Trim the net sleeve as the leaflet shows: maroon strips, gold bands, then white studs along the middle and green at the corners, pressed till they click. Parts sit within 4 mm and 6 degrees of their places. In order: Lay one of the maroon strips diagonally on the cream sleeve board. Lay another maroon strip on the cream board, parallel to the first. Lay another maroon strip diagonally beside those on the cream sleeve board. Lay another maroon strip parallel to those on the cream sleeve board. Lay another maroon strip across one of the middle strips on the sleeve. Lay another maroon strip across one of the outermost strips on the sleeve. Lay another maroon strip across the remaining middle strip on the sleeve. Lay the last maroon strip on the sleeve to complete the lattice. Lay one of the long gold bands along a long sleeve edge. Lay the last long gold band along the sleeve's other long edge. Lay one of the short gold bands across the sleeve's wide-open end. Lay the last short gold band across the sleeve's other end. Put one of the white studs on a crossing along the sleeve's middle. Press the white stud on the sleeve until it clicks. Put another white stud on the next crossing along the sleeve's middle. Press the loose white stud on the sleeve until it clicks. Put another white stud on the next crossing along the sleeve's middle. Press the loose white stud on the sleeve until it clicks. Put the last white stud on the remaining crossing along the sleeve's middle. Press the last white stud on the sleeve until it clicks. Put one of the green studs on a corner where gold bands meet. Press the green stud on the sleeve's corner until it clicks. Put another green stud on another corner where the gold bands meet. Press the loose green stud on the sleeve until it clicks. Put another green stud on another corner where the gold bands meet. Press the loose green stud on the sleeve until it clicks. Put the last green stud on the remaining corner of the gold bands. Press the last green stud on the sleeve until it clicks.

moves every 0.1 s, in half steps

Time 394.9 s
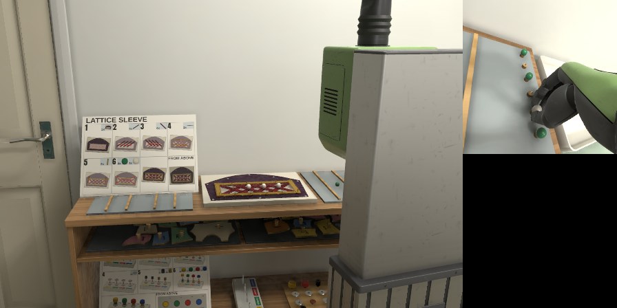C516 R633629617502600504546496589009t515534624i524557625m506558626r490541561e640596522

R494470500
R487466498
R472476495500492500500
R455492492497484500500
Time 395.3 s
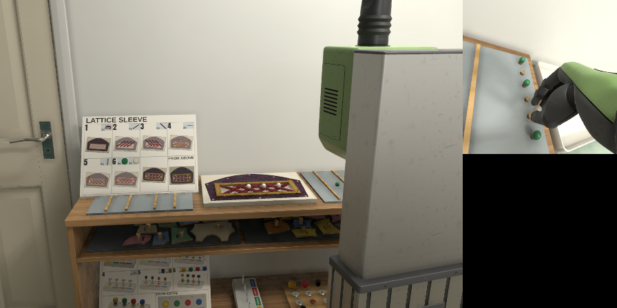C516 R630623616502600505545495589009t515534624i524557625m506558626r490541561e639596523

R436500488497476500500
R421496487499472501500
R413494483499470501500
R415492482501470501500
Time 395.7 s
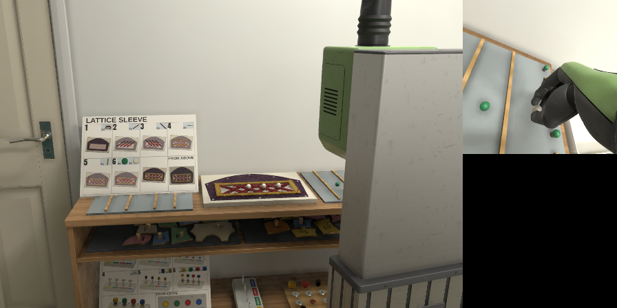C516 R615622613502600503527496596009t515534624i524557625m506558626r490541561e631600522

R430492484501474501500
R448494487500482500500
R471496494500490500500
Rt501505499m500496498r500500499
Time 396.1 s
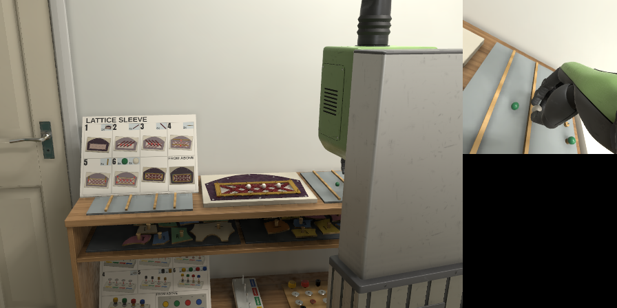C516 R604621611501600504513496599009t515534624i524557625m506558626r490541561e624602520

hold
hold
B500500502
B500500511
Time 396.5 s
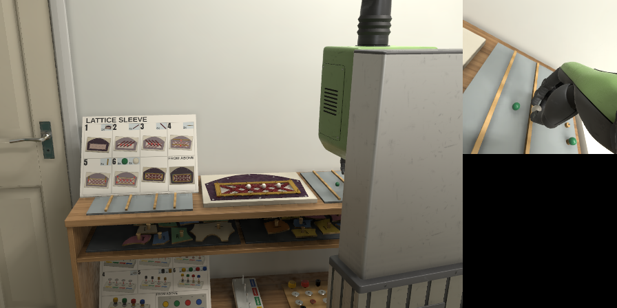C516 R604621611501600504513496599009t515534625i524557625m507557625r490541560e624602520

R500500500500500500500 B500500524
R497500500 B500500538
B500500549
B500500559
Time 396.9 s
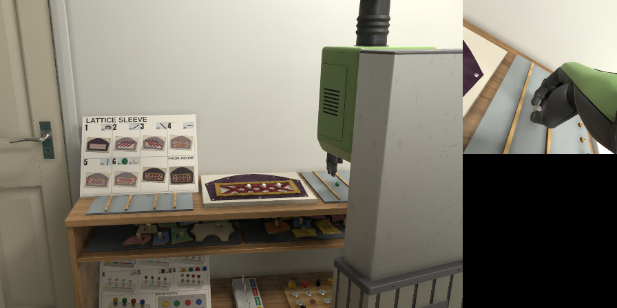C516 R588621613500600504503496600009t515534625i524557625m507557625r490541560e618602525

R499498501 B500500566
B500500573
R497500500 B500500577
B500500580
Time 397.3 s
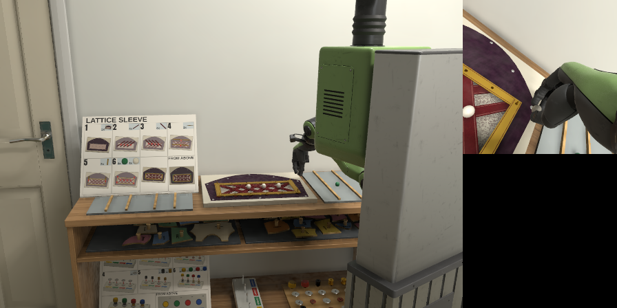C516 R556621613499600504482496598009t515534625i524557625m507557625r490541560e603602532

B500500580
B500500578
B500500573
B500500567
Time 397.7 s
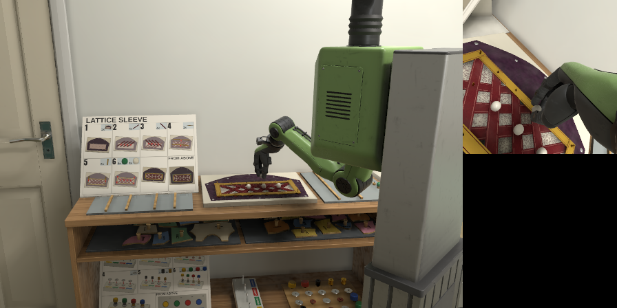C516 R522621605498600504461496592009t515534625i524557625m507557625r490541560e585602537

B500500559
B500500549
R501500499 B500500538
R503500500 B500500525
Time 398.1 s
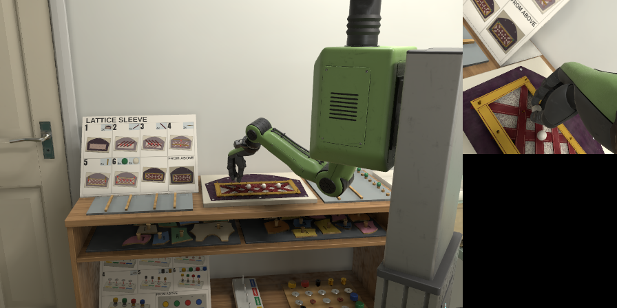C516 R500621595498600504447496585009t515534625i524557625m507557625r490541560e573602538

B500500512
R501500501
hold
hold
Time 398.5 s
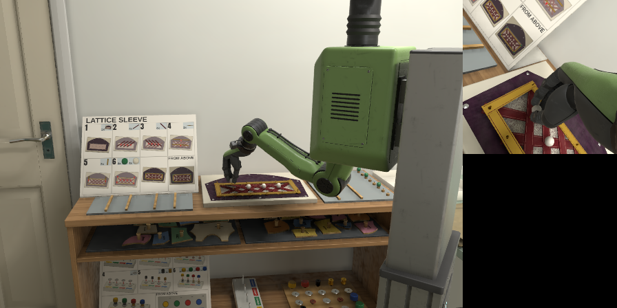C516 R498621594498600504446496584009t515534625i524557625m507557625r490541560e572602538

hold
R504514502
R507526505500502500500
R507522505
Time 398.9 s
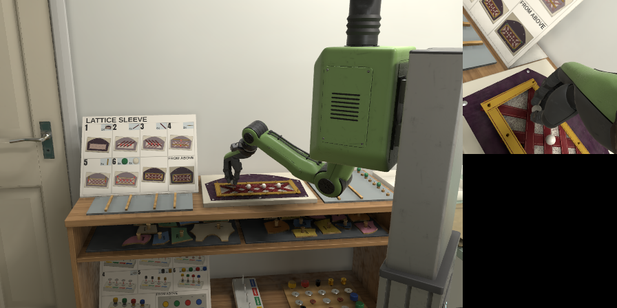C516 R499624595498600504446496584009t515534625i524557625m507557625r490541560e573602537

R503510503
R500506500
R500506500
R500506500
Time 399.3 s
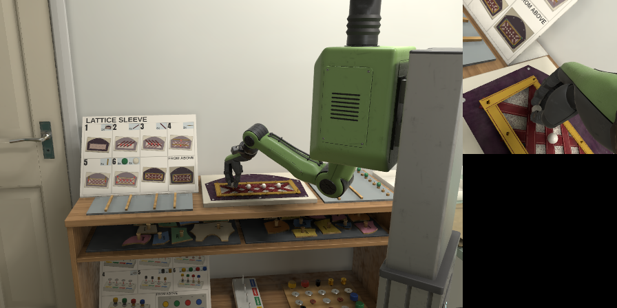C516 R499626595498600504446496584009t515534625i524557625m507557625r490541560e574603537

R500506500
R499508499500498500500
R499508499
hold
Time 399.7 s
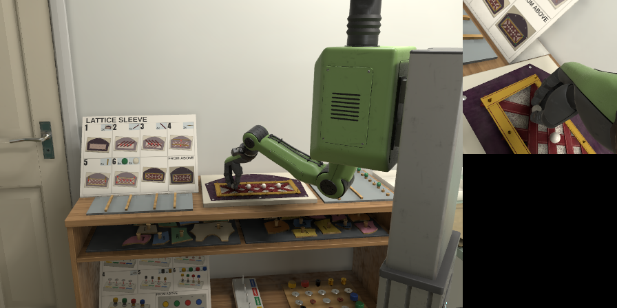C516 R499627595498600504446496584008t515534625i524557625m507557625r490541560e574603537

hold
Rt501506498i499499500m499498499
hold
hold
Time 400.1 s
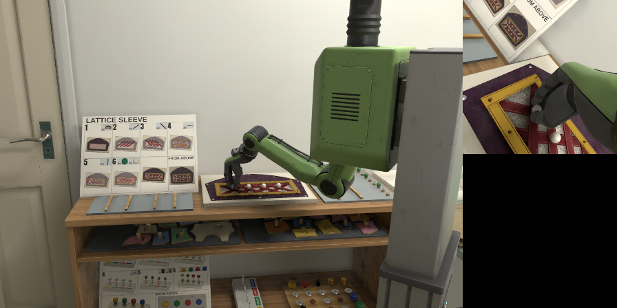C516 R499627595498600504446496584009t515534624i524558626m506557625r490541560e574603537

hold
Rt500503500m500499500
Rt500499500i500499500m501500500
Rt500498500i500502500m500502500
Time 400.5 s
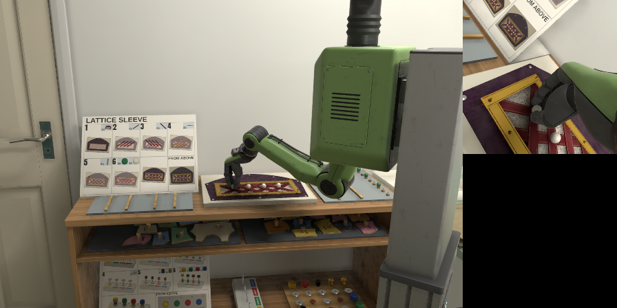C516 R499627595498600504446496584009t515533625i524558626m506558626r490541560e574603537

Rt500497500i500503500m500503500
Ri500504500
Rt500499500i500503500m500503500r500500501
Rr500499503
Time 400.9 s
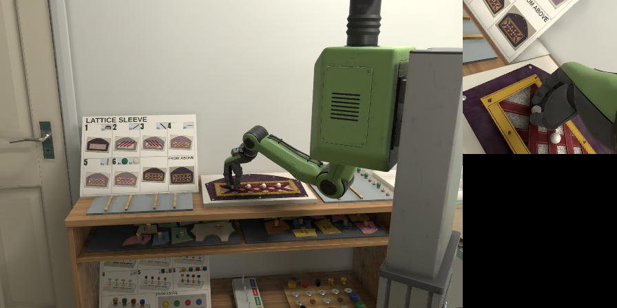C516 R499627595498600504446496584015t515531625i524562626m506561626r490541560e574603537

Rr500499504
R501496499r500499504
R502490496
R502486496
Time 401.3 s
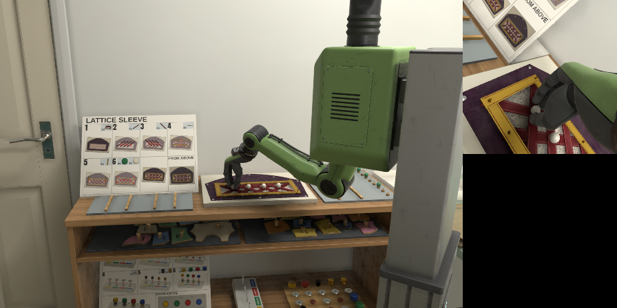C516 R499626595498600504446496584016t515531625i524562626m506562625r490540565e574603537

R500486497r500500501
R500490500500502500500
hold
R500498500500500500500
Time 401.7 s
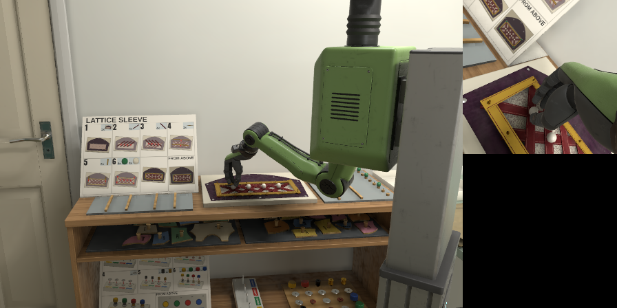C516 R499624594498600504446496584016t515531625i524562626m506562625r490540566e574603537

Rt500505500i500495500m500496500
Ri500494500m500495500
Rt500505500i500494500m500495500
Rt500505500i500494500m500495500
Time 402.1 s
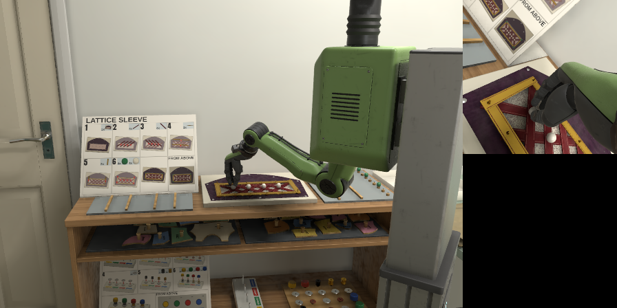C516 R499624594498600504446496584006t515536625i524556626m506557626r490540566e574603537

Rt500505500i500494500m500495500
Rt500505500i500494500m500495500
Ri500497499m500499499
R499504499t500506498i499496498m500497498r500500499
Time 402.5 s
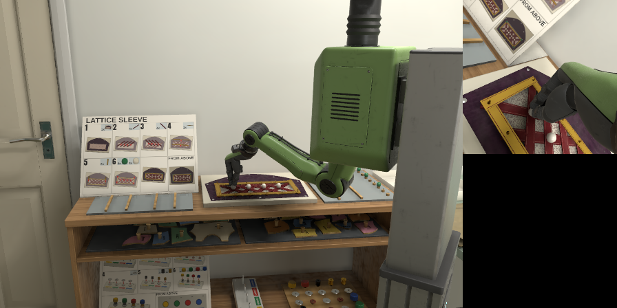C516 R499624594498600504446496584000t515540625i524550626m506553625r490540566e574603537

R500508500t501511496i498495498m500494498r500500497
R503514500m500495498
R503518500t502514495i499496498m500495498r500500497
R504524499t502515494i499495497m500496498r500500497
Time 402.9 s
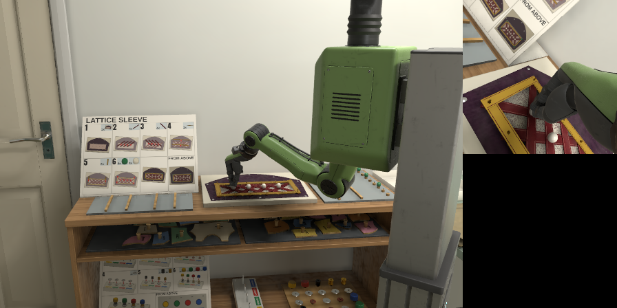C516 R499625594497600504446495584000t515541624i523548625m506548623r490540562e574603537

R506530500r500500497
R507534502r500500497
R508536501r500500497
R508538501t502515495
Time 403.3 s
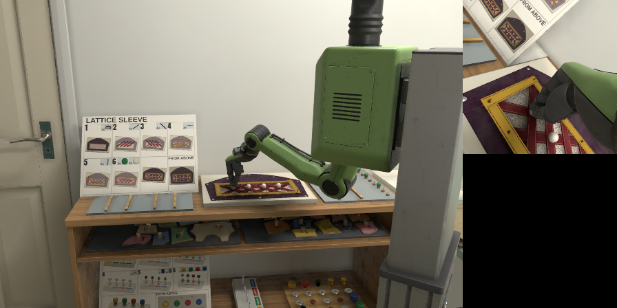C516 R499626594496600506446493584000t515541624i523548625m506548622r490540559e575603537

R508540501r500501498
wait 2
R506528500t502512496i499497498m499498500r499501499
R503518500t501510497i499498499m499499501
R499506501t501508497i499498499m500499501r500501499
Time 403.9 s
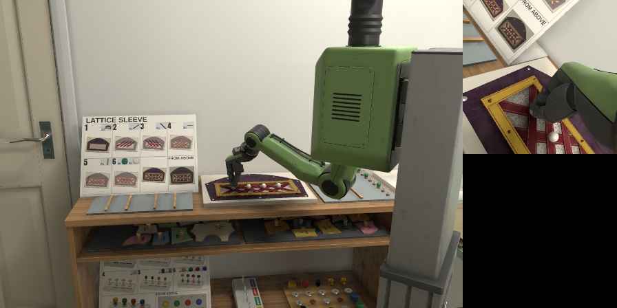C516 R499626594496600505446494584000t514542624i523548625m506548623r490542557e575603537

R499498501t501507498i500501500m500500501r500501500
R499498501t501503498i500503500m500503501r500500502
Rt501496500i500505500m500509502r500499505
R499500499t501491500i501511500m500513501r500497507
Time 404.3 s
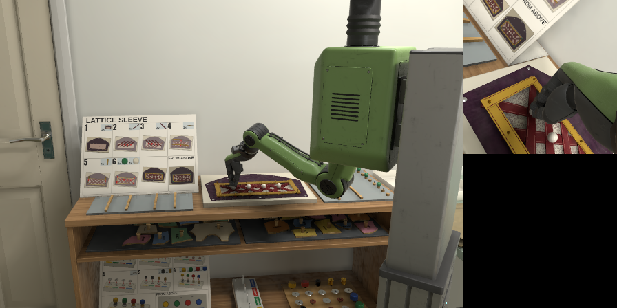C516 R499625594498600504446496584000t515540624i523550626m506550624r490542558e574603537

Ri501513501m501513502r500498507
Rt500494500i501510500m501511501r500500505
Ri500505500m500503500
hold
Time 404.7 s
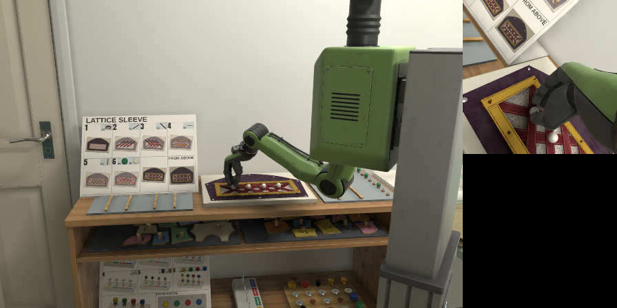C516 R499625594498600504446496584016t515532624i524561625m507564625r490540566e574603537

Rm500498500
R500502500
R500506500
R500510500
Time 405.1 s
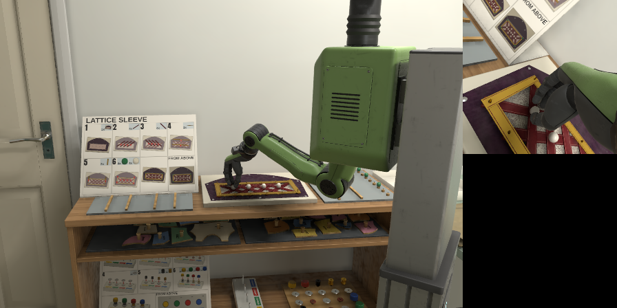C516 R499626594498600504446496584015t515532624i524562625m507562625r490541566e574603537

R500510500500498500500
R499510501
R499510501
hold
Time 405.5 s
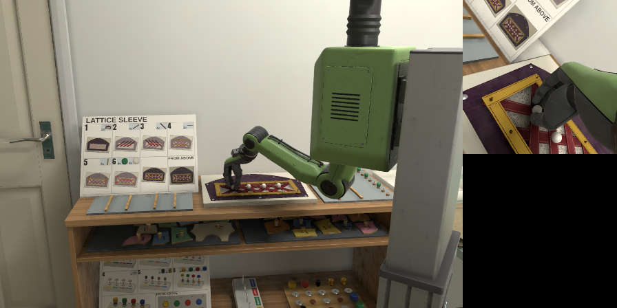C516 R499628594498600504445496584015t515532624i524562625m507562625r490541566e574603536

hold
Rt500503500i500496500m500496500
Rt500504500
Ri500495500m500495500
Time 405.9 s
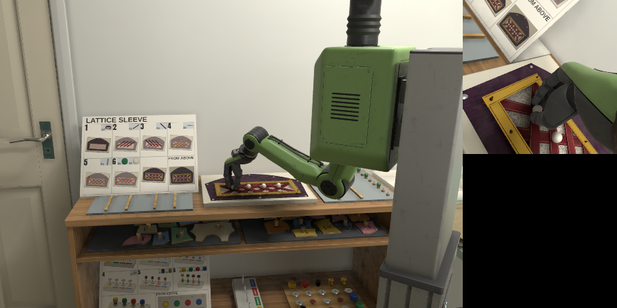C516 R499628594498600504445496584011t515534624i524559625m507560625r490541566e574603536

Rt500499500i500495500m499500500
Ri500495500m500501500
Rt500504499i499499499m500498499
Rt500506499i499499499m500496499r500500498
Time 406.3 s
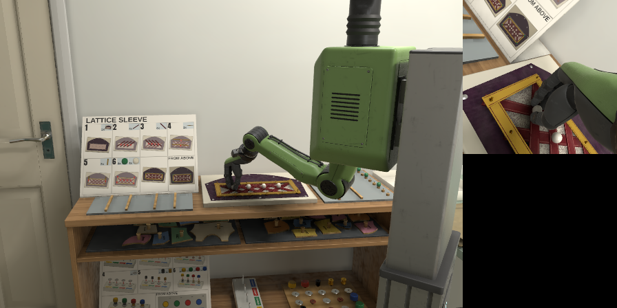C516 R499628595498600504445496584010t515533624i524557626m506559625r490541566e574603536

Rr500500497
R500498500t500504499m500497499
R500494500i500498499r500500497
R500494500
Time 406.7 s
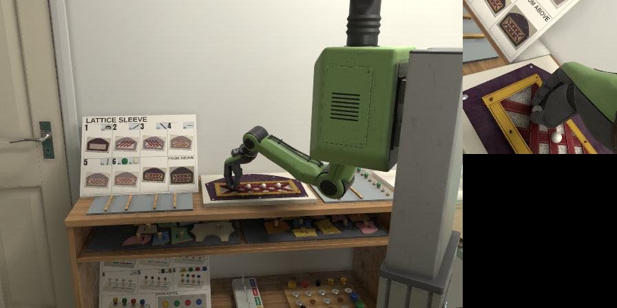C516 R499628594498600504445496584009t515534624i524557625m507559626r490541562e574603536

R500494500r500501498
hold
hold
hold
R499496499t500503499m500498499
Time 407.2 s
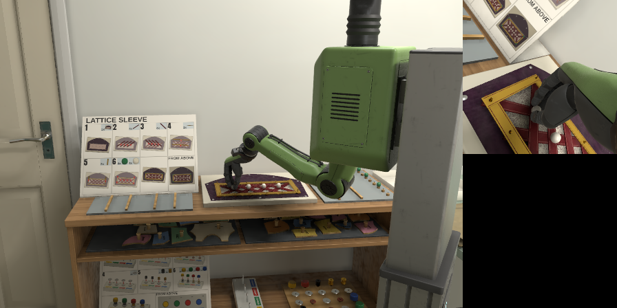C516 R499627594498600504445496584008t515534624i524557625m507559625r490542561e574603537

R500492497t500501500i500499500m500499500
R501490499t500499500i500501500m500501500
R501490501500502500500t500496500i500503500m500503500
R500484506t500493500i500507500m500507500r500500501
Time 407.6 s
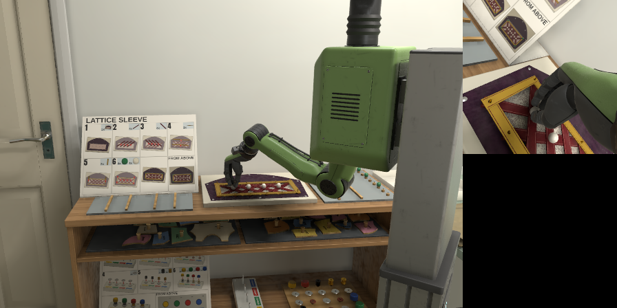C516 R499625594498600504446495584009t515534624i524557625m507559625r490542561e574603537

R501480513500504500500t500493500i500508500m500507500r500499503
R504478529501510501500i500507501r500499504
R510480545501516501500
R522484566501522501500r500500502
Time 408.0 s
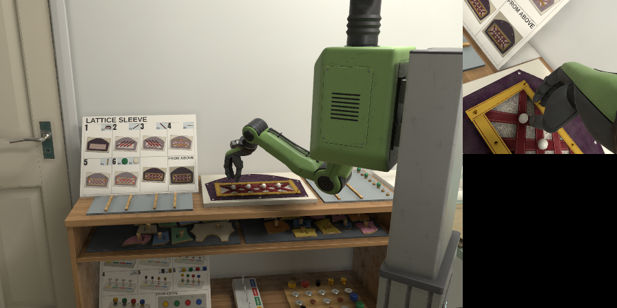C516 R500621600497600505452494587023t515527624i524566625m507566625r490541564e573601541

R535492581499528499500
R550504584499532496500r500500501
R561514577495534494500
R567516572495536494500
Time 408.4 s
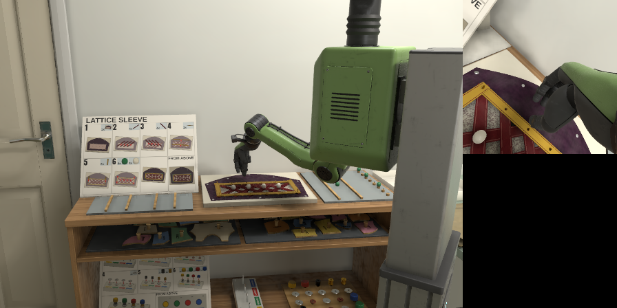C516 R509622616501600503472497596024t515527624i524566626m507566625r490541566e575595551

R568508571498536494500
R568500571500534497500
R568492571501534499500
R570490569501536499500
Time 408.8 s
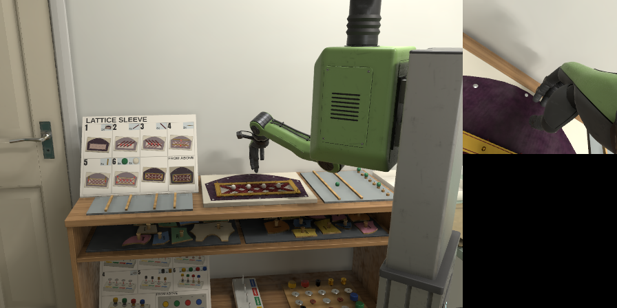C516 R522622631503600501497499600024t515527624i524566626m507566625r490541566e578589559

R571490562500534497500
R561492548500528497500
R546494531501520499500
R526498514501512499500
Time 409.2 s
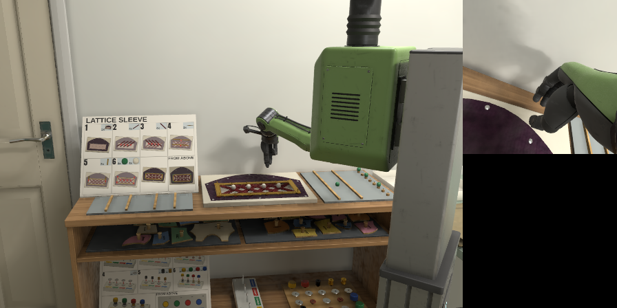C516 R534621642505600500518499598024t515527624i524566626m507566625r490541566e580584564

R511498506
hold
hold
hold
hold
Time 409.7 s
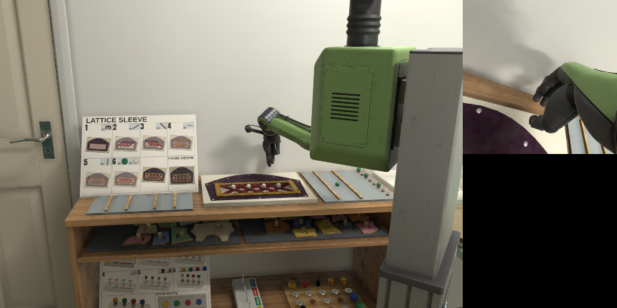C516 R536621643505600500520499598024t515527624i524566626m507566625r490541566e581583565

R499500499
R499500499500500500500
hold
R499500499
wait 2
B500500496
B500500484
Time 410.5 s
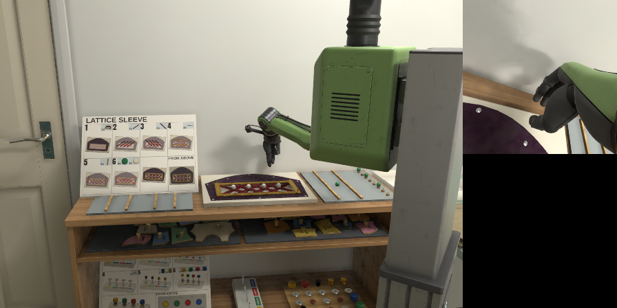C516 R537621643505600500520499598024t515527624i524566626m507566625r490541566e581584565

B500500466
R503500500 B500500449
R506500500 B500500437
B500500431
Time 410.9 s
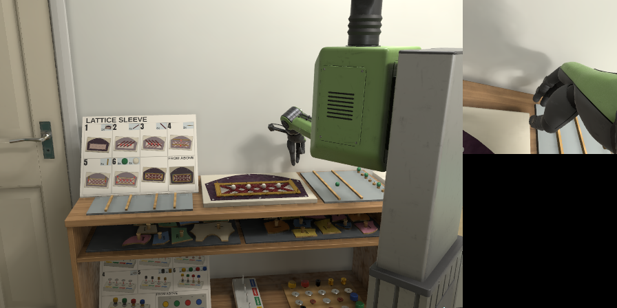C516 R566621646505600499535499594024t515527624i524566626m507566625r490541566e595584563

R500500500 B500500431
B500500437
B500500447
B500500462
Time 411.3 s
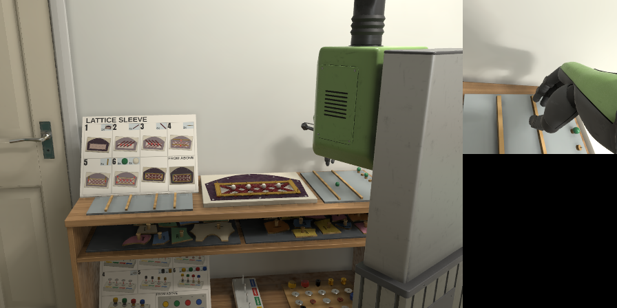C516 R599621645505600498551499586024t515527624i524566626m507566625r490541566e614583557

B500500479
R497498500
R494498500
hold
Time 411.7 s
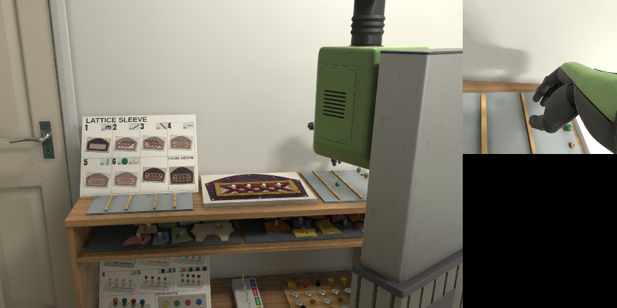C516 R602621644504600498552499585024t515527624i524566626m507566625r490541566e617584556

hold
hold
R503500500
R518500508500506500500
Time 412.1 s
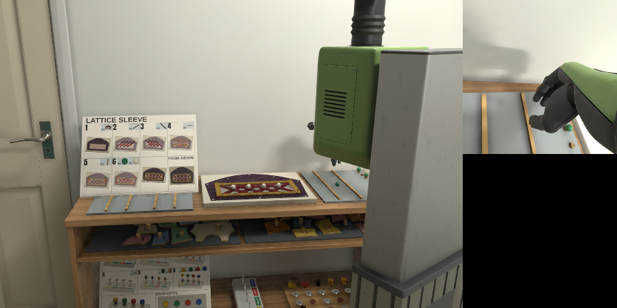C516 R602621644504600498553499585024t515527624i524566626m507566625r490541566e617583556

R539502516503514500500
R561500523504522502500
R578500524506526500500
R584498525506528500500
